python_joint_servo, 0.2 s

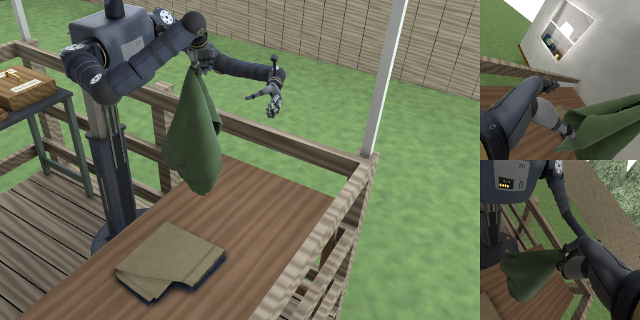R joints 96 33 -63 84 126 -99 -50, 471 -101 603, 0 0 -100, -42 91 1, 0, tips 20 53 119, 22 64 127, 4 47 122, -12 49 122, -27 51 109. L joints 40 34 -29 74 119 -63 10, 591 123 412, -37 -91 -18, -93 37 1, 96, tips 15 12 123, 21 -106 124, 4 -106 125, -13 -107 122, -28 -104 102. Torso joints 875. Base. Camera 1229 -1211 1224, -38 71 -59, 88 48 2
right.servo_j([1.684, 0.577, -1.095, 1.471, 2.191, -1.735, -0.865])
right.gripper.move(0.000)
right.move_thumb(0.020, 0.053, 0.119)
right.move_index(0.022, 0.064, 0.127)
right.move_middle(0.004, 0.047, 0.122)
right.move_ring(-0.012, 0.049, 0.122)
right.move_little(-0.027, 0.051, 0.109)
left.servo_j([0.700, 0.593, -0.499, 1.298, 2.077, -1.107, 0.174])
left.gripper.move(0.096)
left.move_thumb(0.015, 0.012, 0.123)
left.move_index(0.021, -0.106, 0.124)
left.move_middle(0.004, -0.106, 0.125)
left.move_ring(-0.013, -0.107, 0.122)
left.move_little(-0.028, -0.104, 0.102)
torso.move(0.875)
base.move(0.000, 0.000, 0.000)

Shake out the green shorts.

right.servo_j([1.833, 0.489, -1.067, 1.286, 2.249, -1.856, -0.833])
right.move_thumb(0.021, 0.079, 0.102)
right.move_index(0.019, 0.032, 0.114)
right.move_middle(0.005, 0.043, 0.120)
right.move_ring(-0.012, 0.050, 0.122)
right.move_little(-0.027, 0.052, 0.109)
left.servo_j([0.698, 0.594, -0.497, 1.300, 2.079, -1.107, 0.173])
